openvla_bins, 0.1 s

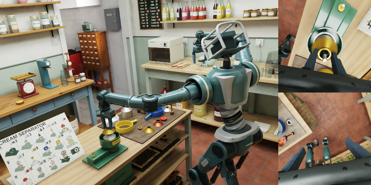R 497 -261 1924, 10 93 35, 87 -25 43, 110. L -194 214 1464, 10 93 35, -88 -9 48, 36. Base. Camera 870, -10 -93 -35

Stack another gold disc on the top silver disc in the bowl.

128 128 128 128 128 128 255 128 133 130 128 128 128 64 128 128 128
